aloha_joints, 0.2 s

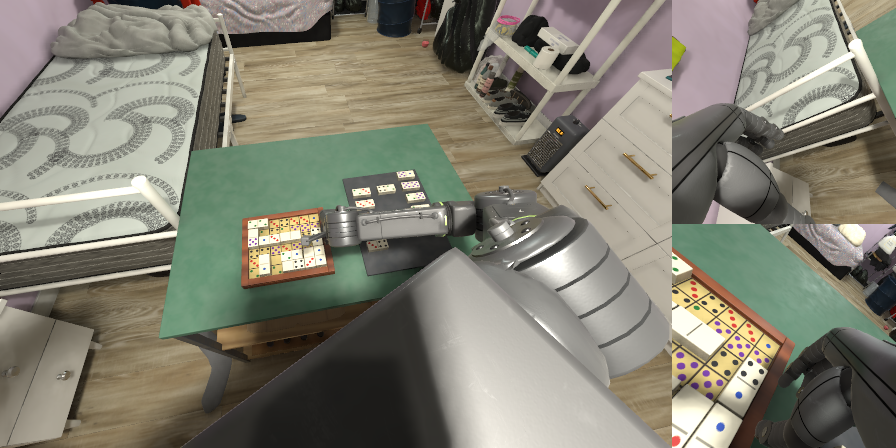R joints 20 53 -59 117 6 -74 91, 433 -228 795, 4 8 -100, 91 -42 0, 21, tips 12 16 104, 13 62 105, 5 36 62, -9 34 56, -18 33 50. L joints -55 89 75 125 80 -76 36, 433 365 1134, 0 0 -100, -100 0 0, 81, tips 13 10 103, 18 -89 104, 3 -90 105, -11 -90 102, -24 -88 86. Torso joints 760. Base. Head -35 57. Camera 110 -39 1417, 45 -31 -84, -57 -82 0
[-0.966, 1.552, 1.302, 2.190, 1.390, -1.319, 0.623, 1.00, 0.013, 0.010, 0.103, 0.018, -0.089, 0.104, 0.003, -0.090, 0.105, -0.011, -0.090, 0.102, -0.024, -0.088, 0.086, 0.356, 0.921, -1.023, 2.044, 0.109, -1.286, 1.592, 0.26, 0.012, 0.016, 0.104, 0.013, 0.062, 0.105, 0.005, 0.036, 0.062, -0.009, 0.034, 0.056, -0.018, 0.033, 0.050, 0.760, 0.000, 0.000, 0.000, -0.606, 0.993]

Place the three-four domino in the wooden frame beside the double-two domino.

[-0.966, 1.553, 1.302, 2.190, 1.389, -1.320, 0.624, 1.00, 0.013, 0.010, 0.103, 0.018, -0.089, 0.104, 0.003, -0.090, 0.105, -0.011, -0.090, 0.102, -0.024, -0.088, 0.086, 0.223, 1.139, -1.005, 2.122, 0.090, -1.173, 1.659, 0.26, 0.013, 0.016, 0.104, 0.012, 0.062, 0.105, 0.005, 0.037, 0.062, -0.009, 0.034, 0.056, -0.018, 0.033, 0.050, 0.760, 0.000, 0.000, 0.000, -0.605, 0.992]
